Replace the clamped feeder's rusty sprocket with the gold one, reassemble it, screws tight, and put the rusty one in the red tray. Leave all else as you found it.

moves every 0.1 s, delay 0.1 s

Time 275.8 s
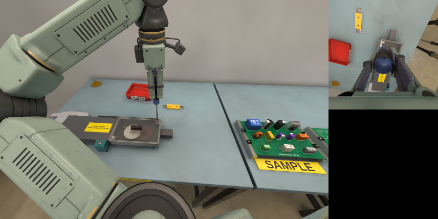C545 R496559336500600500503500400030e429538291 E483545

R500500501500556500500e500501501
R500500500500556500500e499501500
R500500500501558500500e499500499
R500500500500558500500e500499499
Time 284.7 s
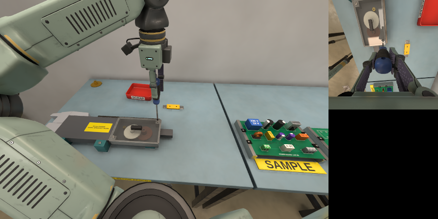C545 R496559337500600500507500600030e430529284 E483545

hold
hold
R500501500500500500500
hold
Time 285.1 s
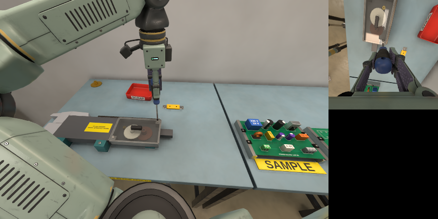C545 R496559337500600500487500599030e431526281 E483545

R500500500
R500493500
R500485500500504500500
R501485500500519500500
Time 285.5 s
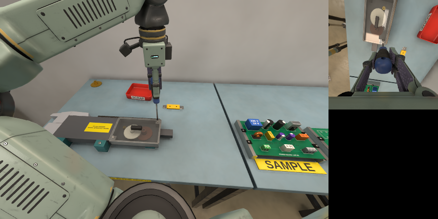C545 R496557337500600500488500599030e431526281 E483545

R502490500500536500500e498517522
R502496500500547500500e497526528
R502499500500552500500e499525526
R502500499500552501500e501513515
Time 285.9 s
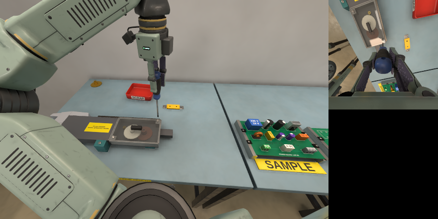C545 R497553337500600500543499590030e431532289 E483545

R503499499500553501500e501503506
R503499499500552500500e501499502
R502500500500553500500e501500501
R502500500500553500500e501500501
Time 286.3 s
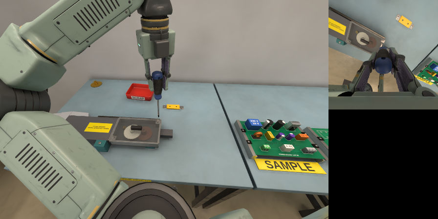C545 R498553336500600500595500532030e431535293 E483545

R502500500500554500500e501499501
R503499499500553500500e501499501
R503500499500553500500e501500501
R502500499500554500500e502499501
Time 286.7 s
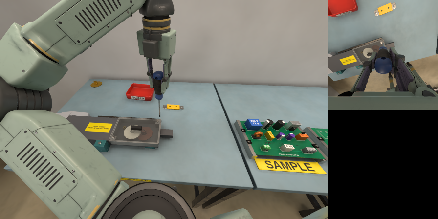C545 R499553336500600500588500453030e432535294 E483545

R502499500499554500500e502499502
R502499500500553500500e502499502
R503500500500552500500e501500501
R503500499500553500500e501500501
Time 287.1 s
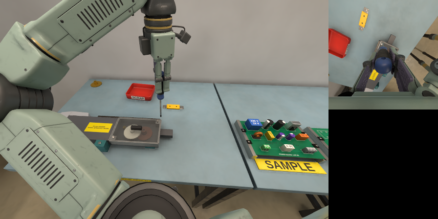C545 R500553336500600500526500403030e432535294 E483545

R502499499500553500500e501499501
R502499499500553500500e501499501
R502500500500553500500e501500502
R502500500500552500500e501500502
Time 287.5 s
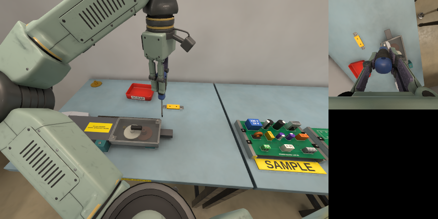C545 R501553336500600500448500415030e433535295 E483545

R502500499500553500500e501499501
R503499499500554500500e502499501
R503499500500553500500e502499502
R502500500500552500500e502499502
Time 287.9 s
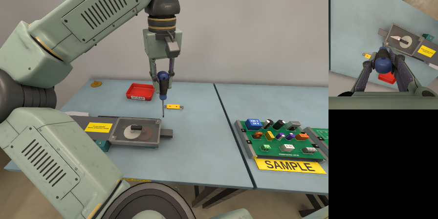C545 R502553336500600500402500479030e433535296 E483545

R502500499500549500500e501500501
R502500499500541500500e502500501
R501499500500529500500e501499501
R501499500500516500500
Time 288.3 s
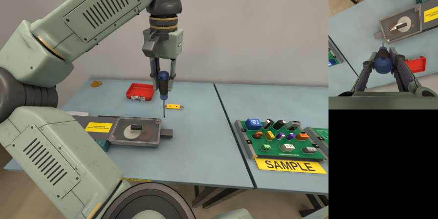C545 R503553335500600500411500545030e434535296 E483545

hold
hold
hold
B500502500
B500506500
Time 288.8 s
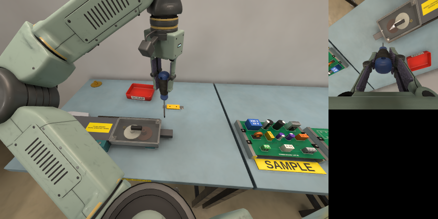C545 R503553335500600500415500553030e434535297 E483545

R499500500 B499512500
B499519500
B499525500
B498530500
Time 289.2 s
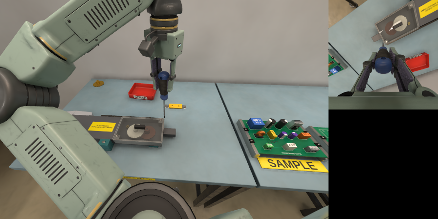C545 R503553335500600500415500552030e434535297 E483545

B498534500
B498538500
B498539500
B498540500
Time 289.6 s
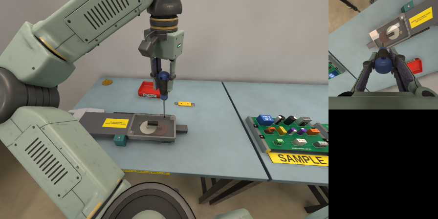C545 R503553335500600500415500552030e434535297 E483545

B498540500
B498539500
B498536500
B498532500
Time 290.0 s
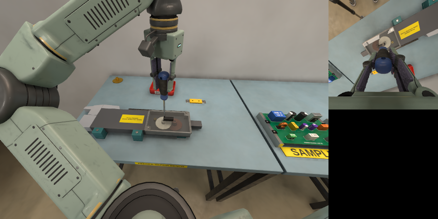C545 R503553335500600500415500552030e434535297 E483545

B498528500
B498523500
B499517500
B500511500
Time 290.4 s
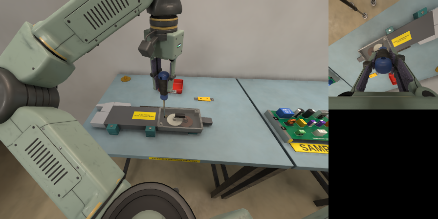C545 R503553335500600500415500552030e434535297 E483545

hold
hold
hold
hold
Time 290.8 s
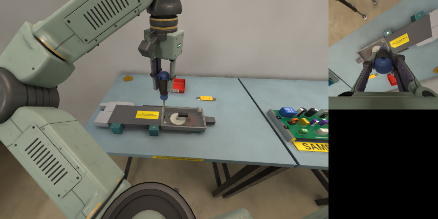C545 R503553335500600500415500552030e434535297 E483545

hold
hold
hold
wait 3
R500505499
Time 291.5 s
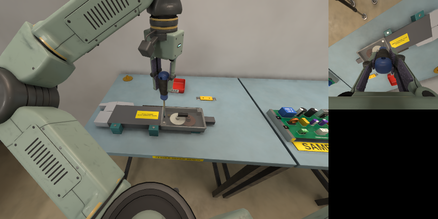C545 R503553335500600500415500552030e434535297 E483545

R500511499500499500500
R499512499500498500500
R500510499
R500506500
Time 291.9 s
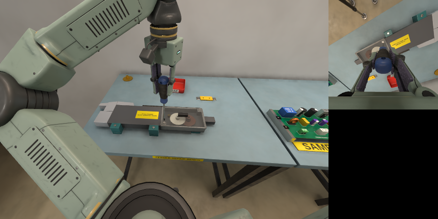C545 R503557335500600500414500551030e433537297 E483545

hold
R500500500
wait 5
R500502499
R499505499
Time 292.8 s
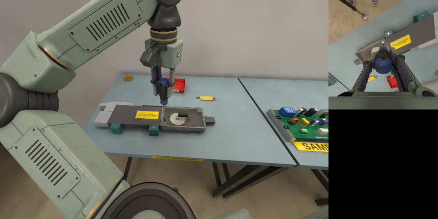C545 R503558335500600500414500551030e432538297 E483545

R499506500
R500505500500495500500
R500502500499475500500e500485486
R500502500499454500500
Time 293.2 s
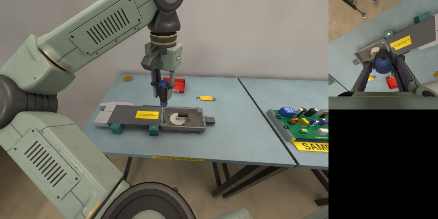C545 R503560335500600501410500544030e431539296 E483545

R500503500499444500500e502474476
R500502499500443501500e501489490
R500501499500442501500e500498498
R500501500499442500500e500499498
